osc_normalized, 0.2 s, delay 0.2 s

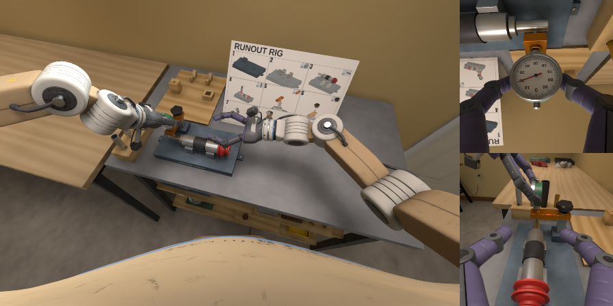R 450 40 996, 23 95 -21, 97 -24 0, 57, tips 0 -37 146, 0 36 147. L 488 197 990, 59 -17 -79, 28 96 1, 46, tips 0 32 145, 0 -31 146. Base. Head -1 59. Camera 85 0 1461, 51 -1 -86, -1 -100 0

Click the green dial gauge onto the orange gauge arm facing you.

[0.000, 0.000, 0.000, 0.000, 0.000, 0.000, 0.09, 0.000, 0.000, 0.000, 0.000, 0.000, 0.000, -0.001, 0.000, -0.032, 0.000, 0.000, 0.000, 0.50, 0.000, 0.000, 0.000, 0.000, 0.000, 0.000, 0.000, 0.000, 0.000, 0.000, 0.000]
